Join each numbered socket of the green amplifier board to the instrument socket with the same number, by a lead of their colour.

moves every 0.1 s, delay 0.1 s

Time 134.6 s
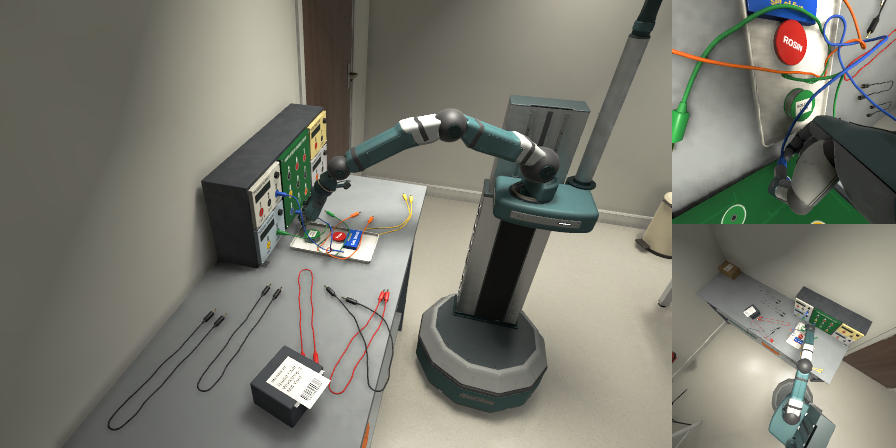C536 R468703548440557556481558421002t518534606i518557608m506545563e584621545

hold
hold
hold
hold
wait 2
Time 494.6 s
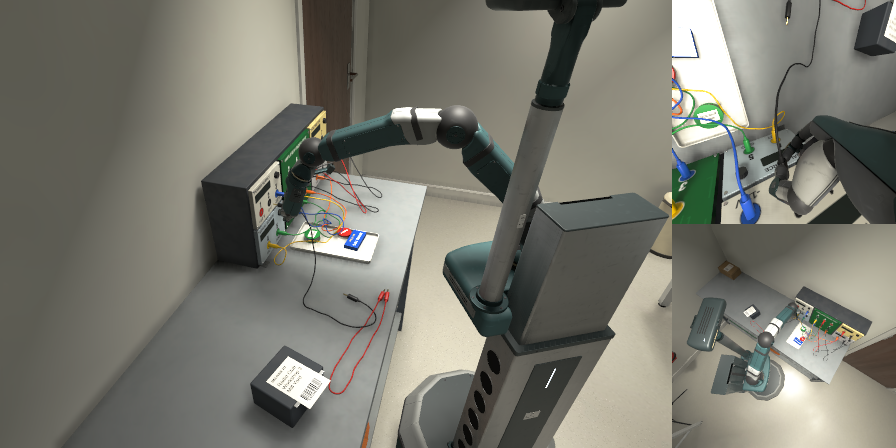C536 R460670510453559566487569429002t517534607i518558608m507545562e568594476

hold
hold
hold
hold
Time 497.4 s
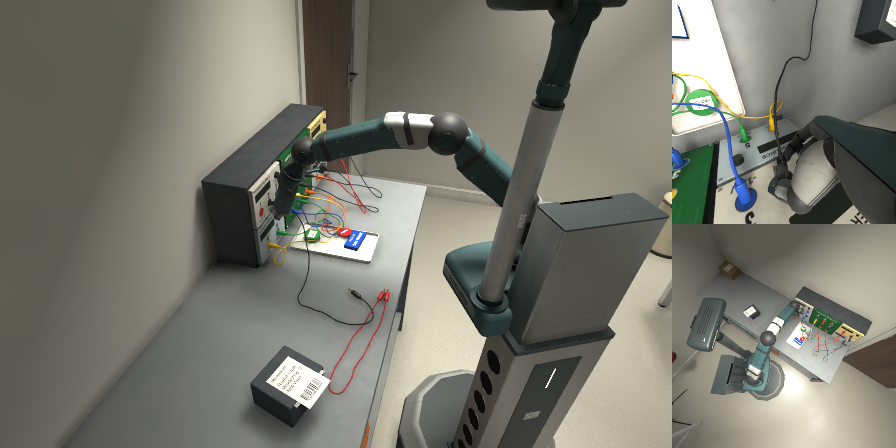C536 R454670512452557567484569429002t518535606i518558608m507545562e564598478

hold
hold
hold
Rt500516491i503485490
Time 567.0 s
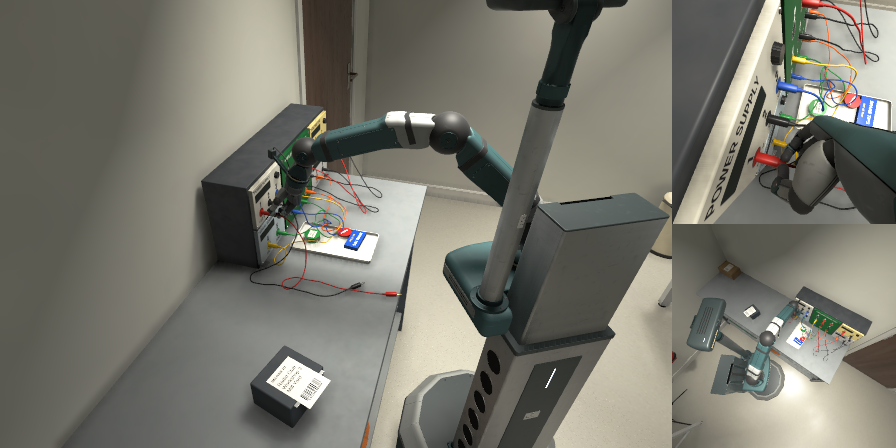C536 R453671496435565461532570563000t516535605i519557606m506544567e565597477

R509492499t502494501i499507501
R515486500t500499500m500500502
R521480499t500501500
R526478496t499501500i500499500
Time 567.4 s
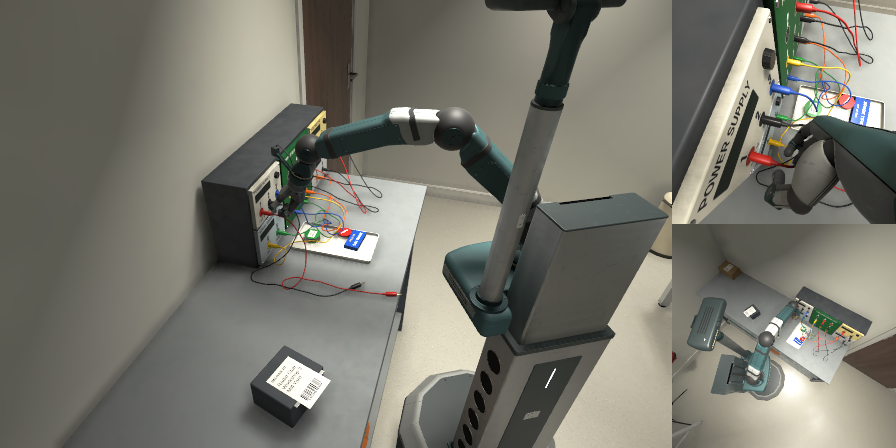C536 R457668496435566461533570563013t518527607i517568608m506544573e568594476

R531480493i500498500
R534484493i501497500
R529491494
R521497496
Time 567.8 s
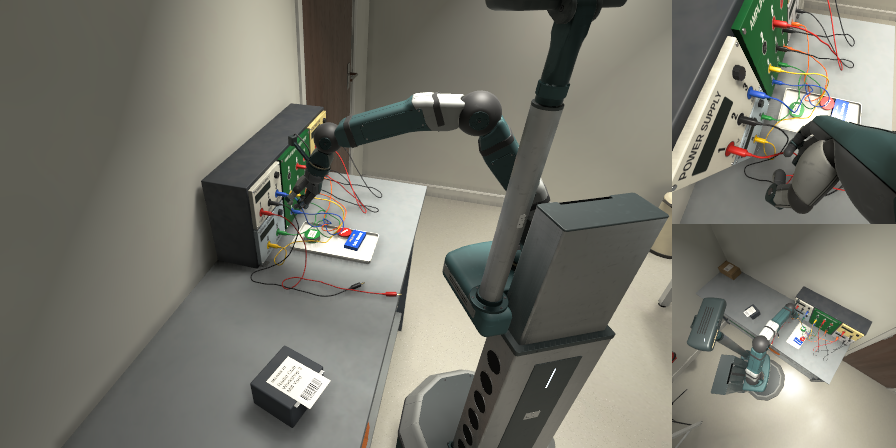C536 R470660493435565461533570563012t517528607i517567608m506543575e581583474

R510500498
R503500500
hold
hold
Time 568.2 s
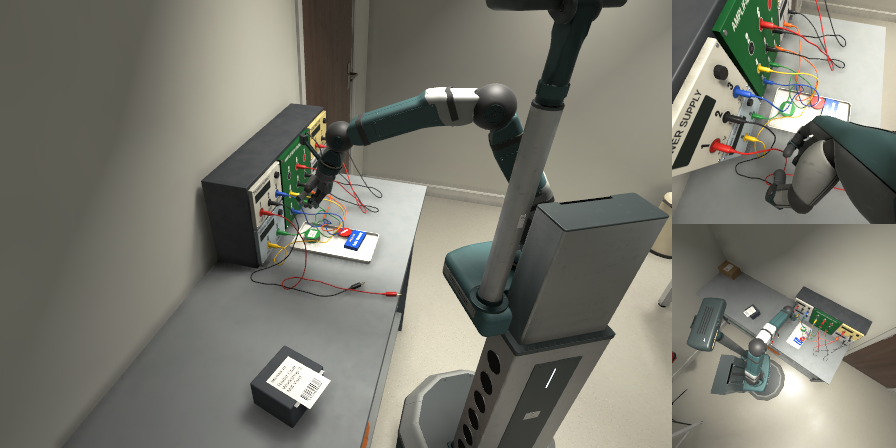C536 R476659492435566461533570563011t517528607i518566608m506543575e586580473

hold
B500500492
R501500500500501500500 B500500478
R501500501 B500500462
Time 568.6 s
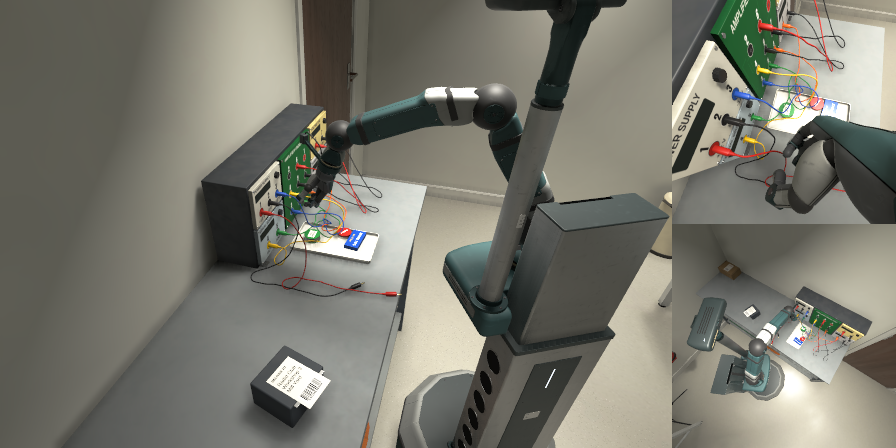C536 R476659494435566462534570563011t517528607i518566608m506543575e586581473

R501500502 B500500450
B500500439
B500500432
B500500429
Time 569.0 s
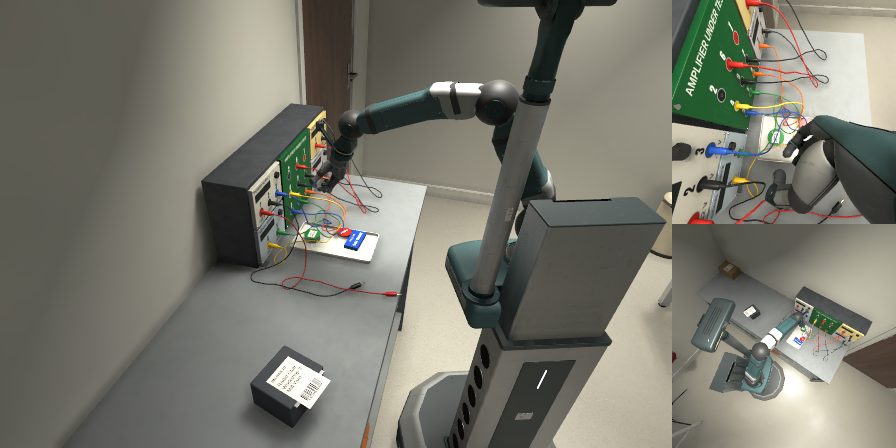C536 R486659519429566474544570556011t517528607i518566608m506543575e590580479

R501500501 B500500430
B500500435
R500499500 B500500442
B501500453
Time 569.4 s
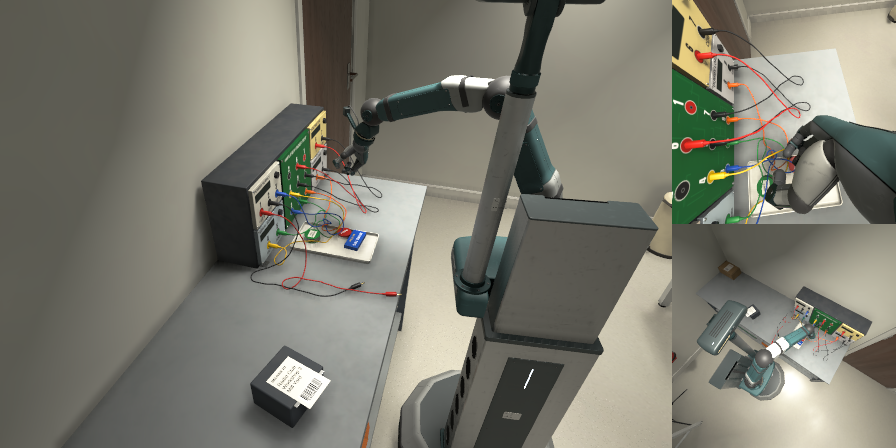C536 R504659547425566489555570546011t517528607i518566608m506543575e597580487

B501500466
R500500499 B500500481
R499500499 B498500494
R499500498 B490500501
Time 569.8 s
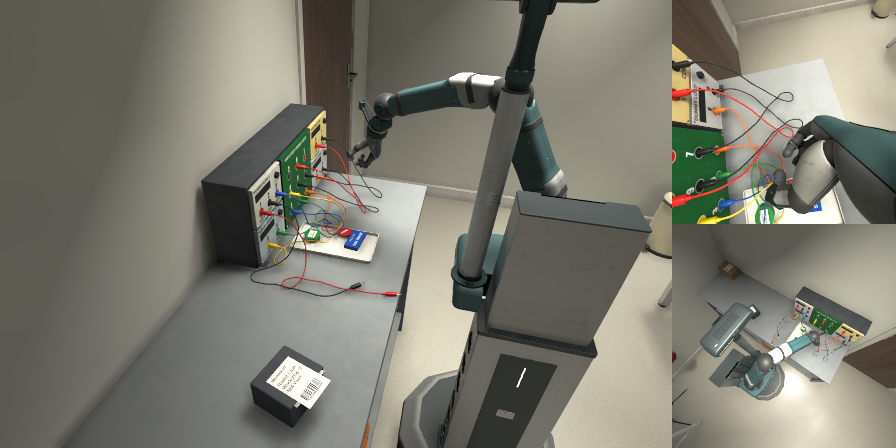C536 R513659558425566496559570541011t517528607i518566608m506543575e601580490

B478500502
R500499498 B466500502
B456500502
B448500501
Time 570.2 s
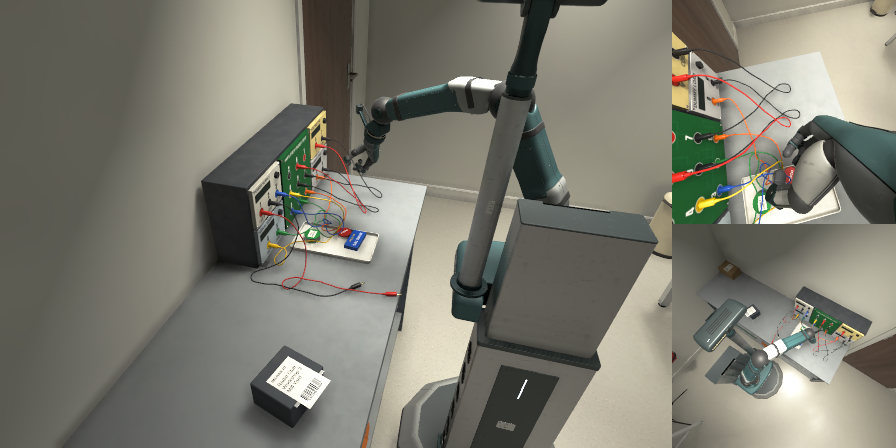C536 R510659547425566495559570541011t517528607i518566608m506543575e599580482

B442500501
B438500501
B436500500
B436500500
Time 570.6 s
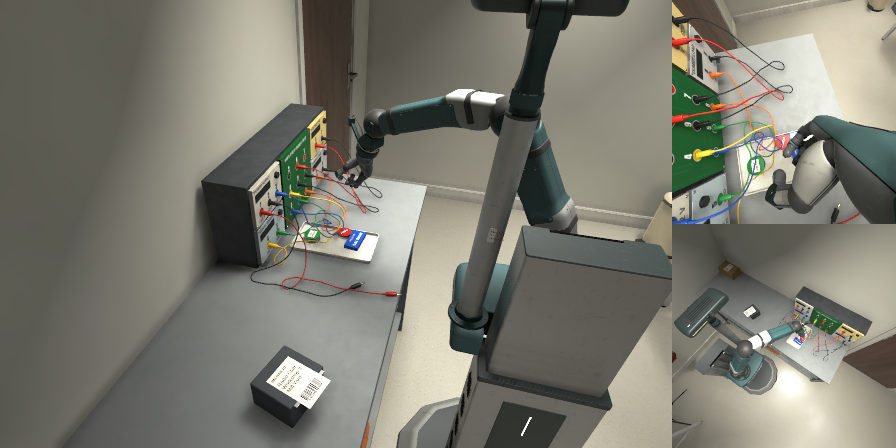C536 R503659522425566495559570541011t517528607i518566608m506543575e593580458

B440500500
B446500500
B454500500
B463500500
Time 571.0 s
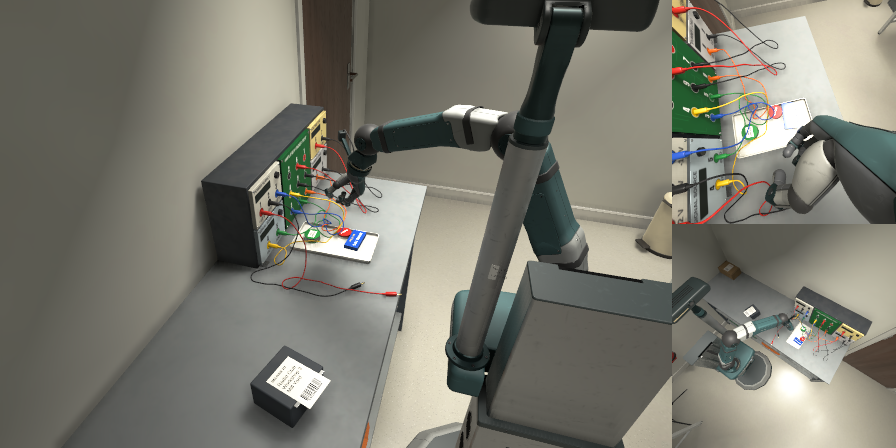C536 R496659497425566496559570541011t517528607i518566608m506543575e586580432

B473500500
B485500499
hold
hold
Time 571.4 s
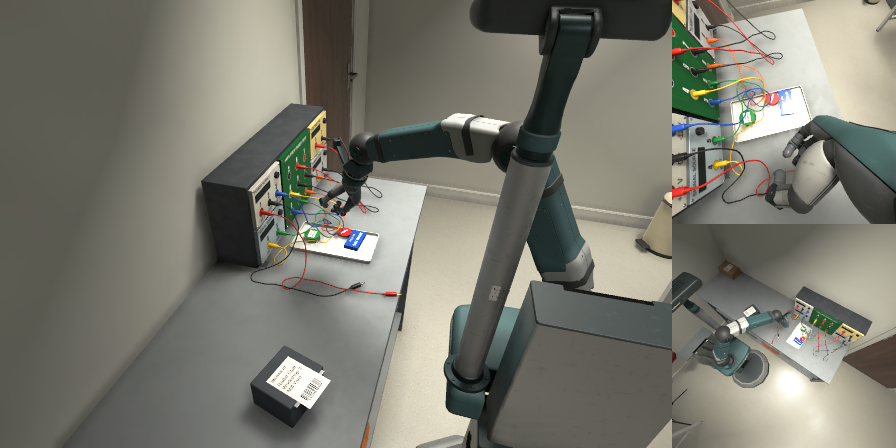C536 R493659487425566496559570541011t517528607i518566608m506543575e582580420

hold
hold
hold
hold
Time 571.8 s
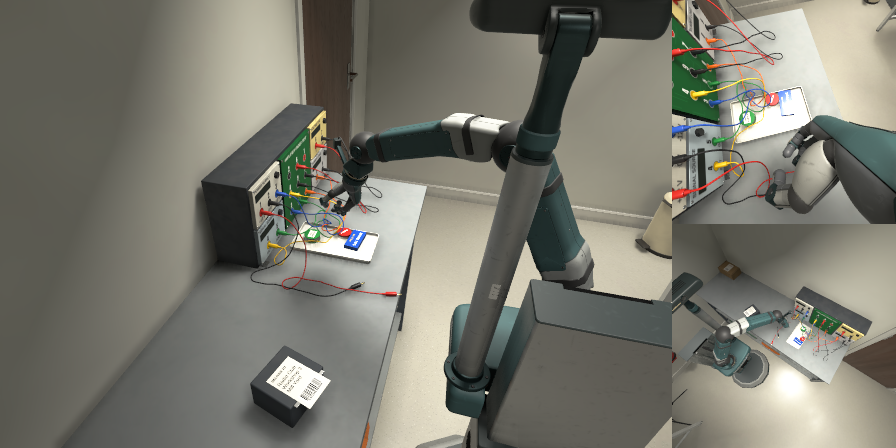C536 R493659488425566496559570541011t517528607i518566608m506543575e582580421

hold
hold
R502501499500495498500
R503504499500490495500
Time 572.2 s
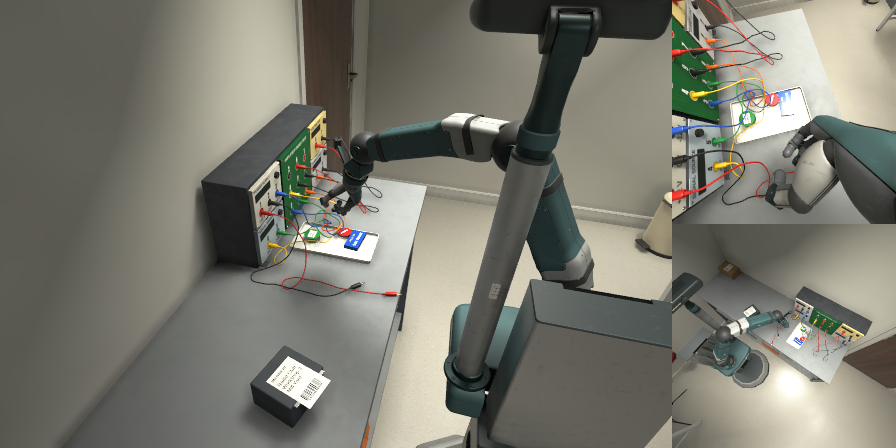C536 R494659488425566495559570541011t517528607i518566608m506543575e583580421

R505506498500483492500
R507509497500477490500
R507510497499473489500
R507511496498470488500
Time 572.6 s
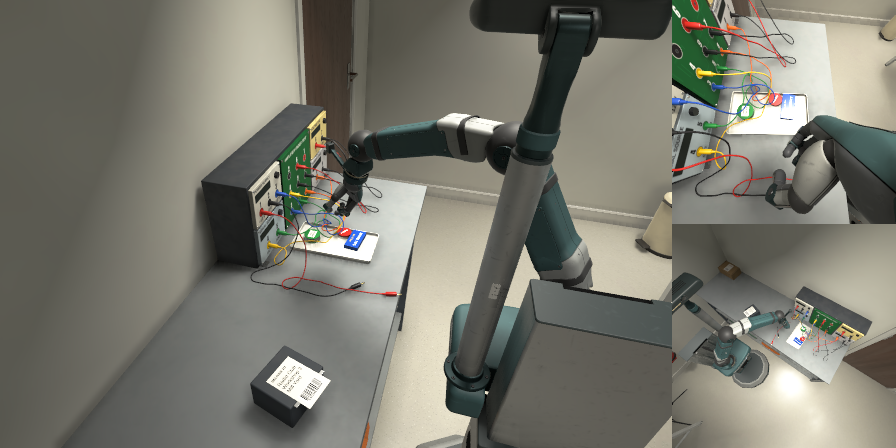C536 R497662486439575475553562557011t517528607i518566608m506543575e581582423

R507512496497468488500
R508512496496468490500
R508512495495468491500
R507512495494468492500
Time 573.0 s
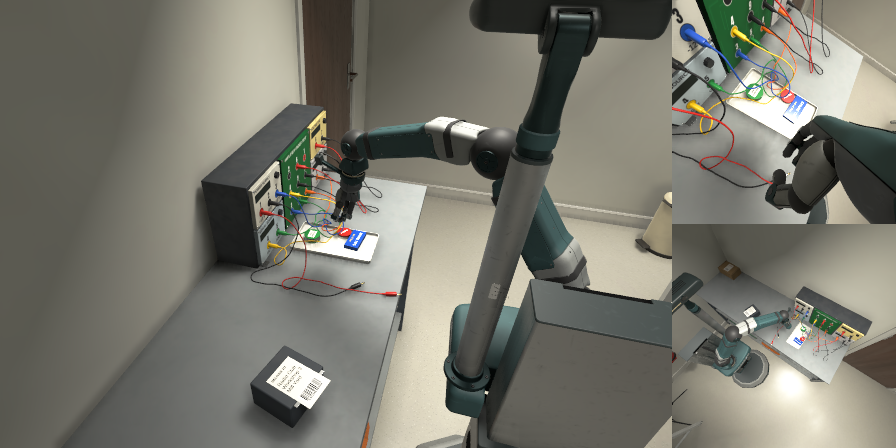C536 R501668484470581449531558575011t517528607i518566608m506543575e576587428

R506513495493468492500
R506513494492468493500
R507512494492468494500
R507512494491468496500
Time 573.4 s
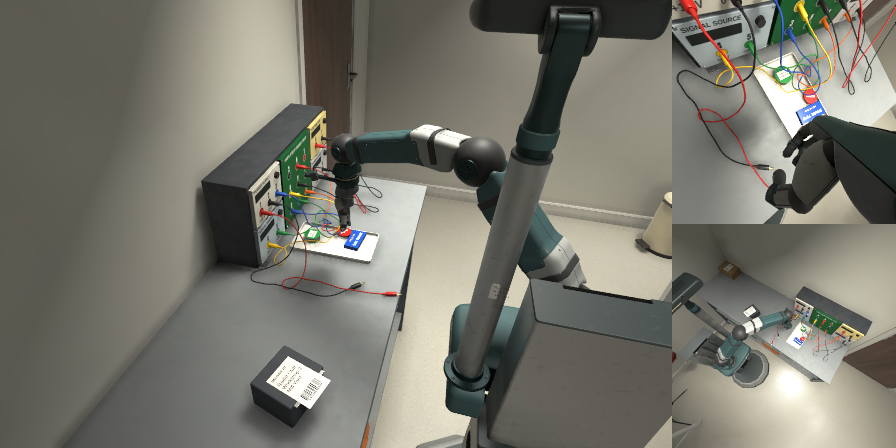C536 R505673480508576435500565576011t517528607i518566608m506543575e570594434

R507513494490468496500
R507513493489468496500
R507513493488468497500
R507512493488469498500
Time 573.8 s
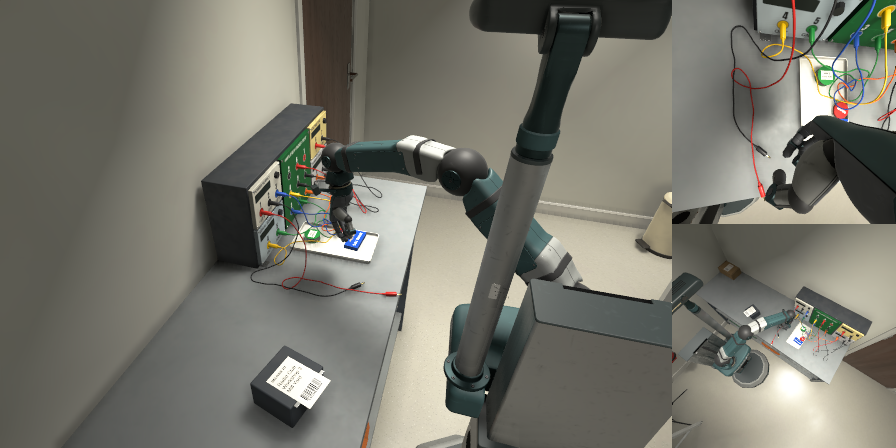C536 R510679478544564437471577557011t517528607i518566608m506543575e564602438

R507512492487469499500
R508513492486469499500
R508513492485470499500
R509512492484470500500
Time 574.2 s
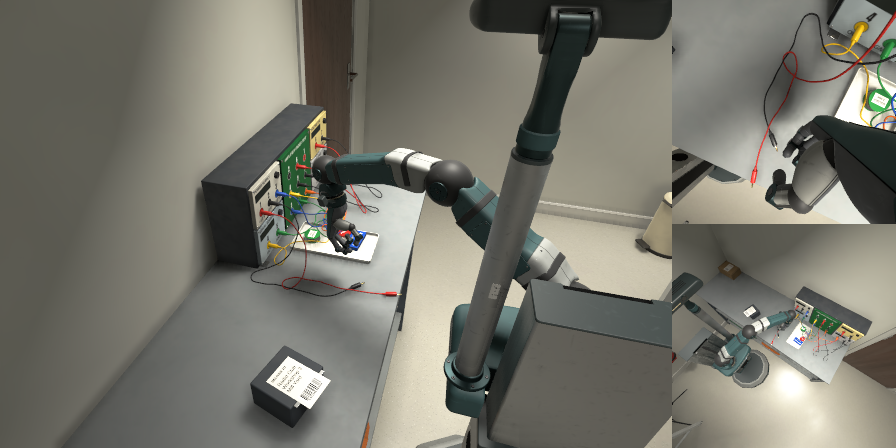C536 R514684475572552453453585522011t517528607i518566608m506543575e559610440

R509512491484471501500
R509512491483471501500
R509512491482471502500
R510512492481472502500
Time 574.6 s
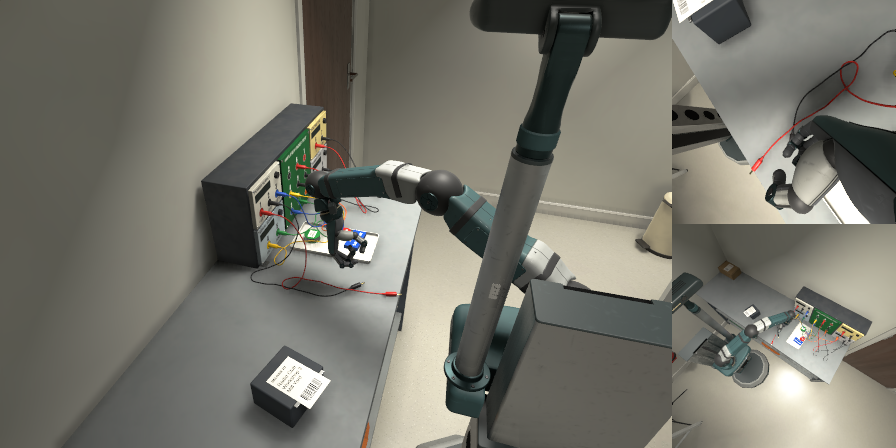C536 R518689472587544478452585477011t517528607i518566608m506543575e555616441

R511511492481473502500
R510511491480474503500
R510511491479474503500
R511510492478475504500
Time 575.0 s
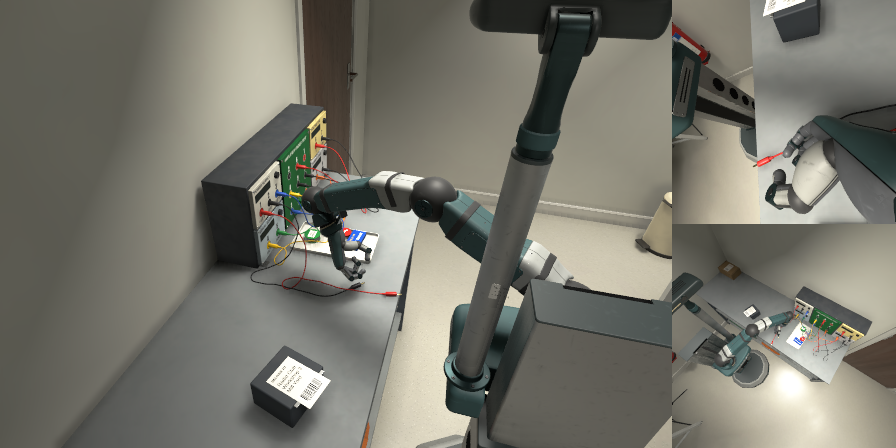C536 R523694469589545501466569437011t517528607i518566608m506544575e552620440

R512510493477476504500
R511510493476477505500
R511511492475477505500
R511510493475479505500
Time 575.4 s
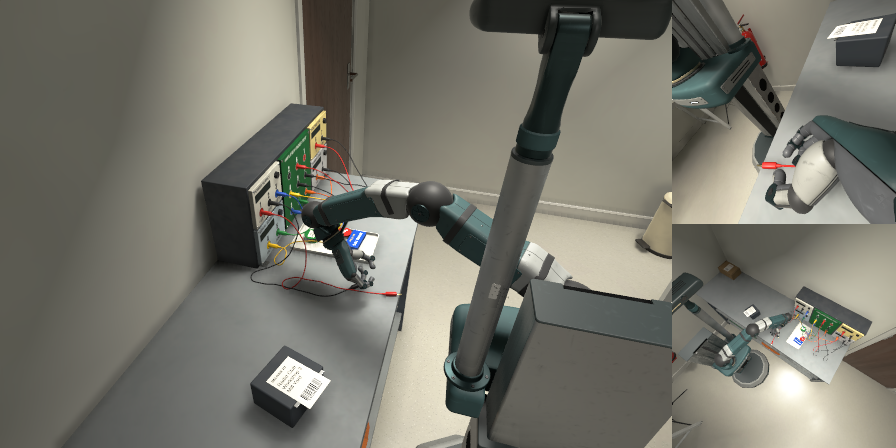C536 R527699466583554515491540409011t517528607i518566608m506544575e551622439

R511509494476482505500
R510509495479485505500
R507506496484489504500
R504504497489493503500
